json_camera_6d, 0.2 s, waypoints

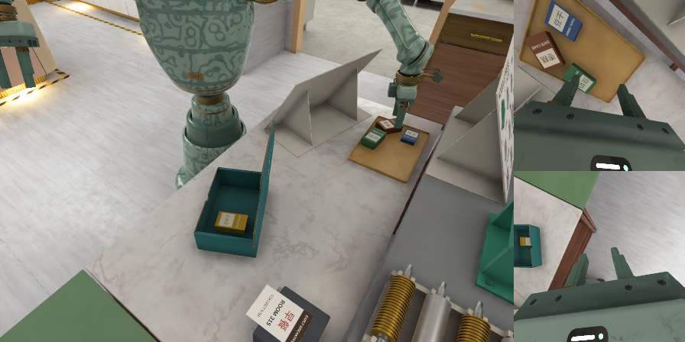R -536 -198 661, 2 93 36, -100 4 -4, 42. L 455 -171 955, 7 77 64, -27 63 -73, 69. Base. Camera 702, 0 -70 -71
{"right": {"position": [-0.536, -0.198, 0.661], "rotation": [0.049, 0.355, -0.934, -0.999, 0.035, -0.039], "gripper": 0.042}, "left": {"position": [0.455, -0.171, 0.955], "rotation": [0.960, 0.119, -0.253, -0.270, 0.629, -0.729], "gripper": 0.069}, "base": [0.000, 0.000, 0.000]}

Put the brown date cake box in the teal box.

{"right": {"position": [-0.536, -0.198, 0.661], "rotation": [0.049, 0.356, -0.933, -0.999, 0.035, -0.039], "gripper": 0.042}, "left": {"position": [0.480, -0.212, 0.999], "rotation": [0.999, -0.042, -0.024, 0.011, 0.685, -0.729], "gripper": 0.069}, "base": [0.000, 0.000, 0.000]}
